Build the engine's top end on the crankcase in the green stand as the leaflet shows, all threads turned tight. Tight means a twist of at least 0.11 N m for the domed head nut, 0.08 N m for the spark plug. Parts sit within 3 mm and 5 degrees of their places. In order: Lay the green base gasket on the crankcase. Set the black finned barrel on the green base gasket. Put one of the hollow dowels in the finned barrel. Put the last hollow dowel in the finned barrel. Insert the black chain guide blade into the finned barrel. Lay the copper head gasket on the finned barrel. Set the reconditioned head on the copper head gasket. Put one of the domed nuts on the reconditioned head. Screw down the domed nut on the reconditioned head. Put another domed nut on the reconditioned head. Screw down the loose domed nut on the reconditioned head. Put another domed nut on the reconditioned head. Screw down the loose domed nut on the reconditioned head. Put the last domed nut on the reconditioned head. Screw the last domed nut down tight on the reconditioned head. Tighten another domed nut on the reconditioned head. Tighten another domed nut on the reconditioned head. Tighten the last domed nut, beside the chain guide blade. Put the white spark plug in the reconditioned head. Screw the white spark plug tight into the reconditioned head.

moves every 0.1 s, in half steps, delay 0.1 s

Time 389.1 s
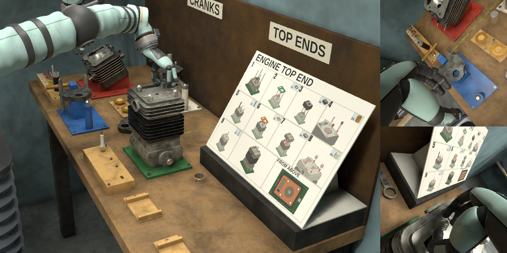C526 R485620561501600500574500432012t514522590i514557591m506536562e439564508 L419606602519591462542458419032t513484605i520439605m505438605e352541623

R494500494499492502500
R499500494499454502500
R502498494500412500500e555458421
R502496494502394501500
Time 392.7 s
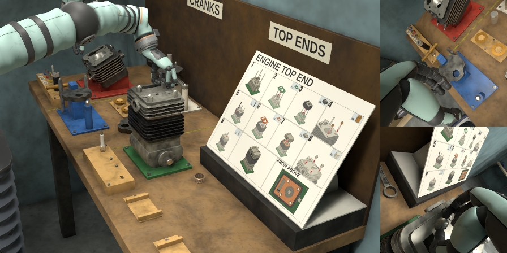C526 R484620561500600500574500433011t512523590i514556591m506536558e439562508 L419606602519591462542458419032t513484605i520439605m505438605e352541623

Rt502499500m500500503
R498498496500502500500
R498496496
hold
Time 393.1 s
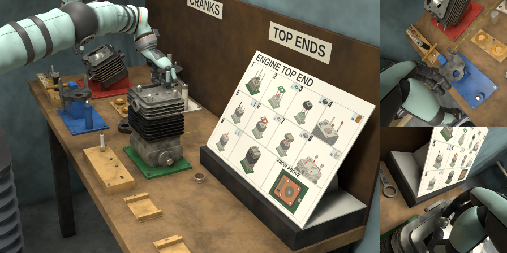C526 R484620561500600500574500432012t514522590i515557591m506536562e439562508 L419606602519591462542458419032t513484605i520439605m505438605e352541623

hold
hold
R500498496500454500500
R502498494500406500500
R500496493502392501500
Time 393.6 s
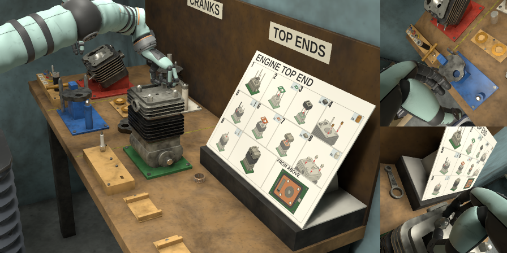C526 R484620561500600499588499452012t514522590i515557591m506536562e442559505 L419606602519591462542458419032t513484605i520439605m505438605e352541623

R500496496502390501500t500503500i500497500
R501496498502390501500t500505500i500495500
R500496500502390501500e543526413
R500498500500390500500i500495500
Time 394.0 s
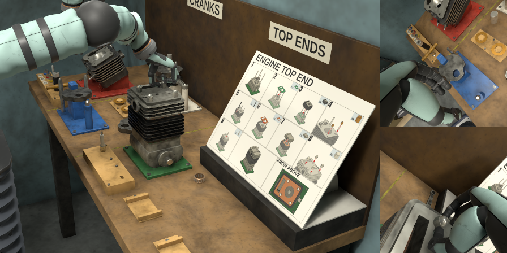C526 R485620561500600500595500533007t514525590i515553592m506536562e455556483 L419606601519591462542458419032t513484605i520439605m505438605e352541623

R500496500500406500500i500501500
R499498497502482501500t500502500i500501500
R500498496502558501500t500502500
R498496499501556498500t500502500
